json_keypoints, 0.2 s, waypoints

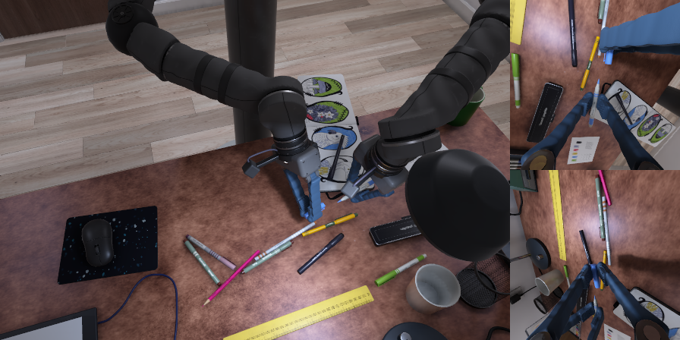R 587 218 84, 34 33 -88, -65 -60 -47, 10. L 527 310 90, -17 -13 -98, -75 -63 21, 8. Camera 979 165 772, -57 -9 -82, -15 99 -1
{"right": {"points": [547.3, 178.6, 190.5, 597.3, 227.0, 91.6, 577.6, 208.7, 77.3]}, "left": {"points": [547.7, 325.0, 206.8, 516.6, 300.9, 92.6, 537.7, 318.6, 86.6]}}

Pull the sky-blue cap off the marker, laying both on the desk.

{"right": {"points": [499.4, 144.1, 176.3, 517.0, 160.4, 58.3, 502.5, 146.8, 56.0]}, "left": {"points": [518.0, 359.8, 179.0, 500.9, 354.4, 59.8, 524.3, 359.9, 58.6]}}
